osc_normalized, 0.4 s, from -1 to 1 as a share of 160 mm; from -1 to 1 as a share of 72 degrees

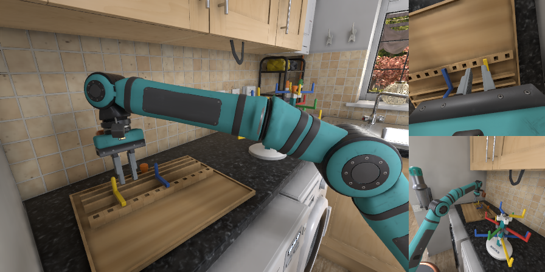R 626 676 103, -17 -4 -98, -21 98 0, 22. Base. Camera 132 698 363, 85 -43 -31, -46 -89 -2

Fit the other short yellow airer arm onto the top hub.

[-0.003, 0.055, -0.243, -0.002, 0.008, 0.003, 0.60, 0.000, 0.000, 0.000]
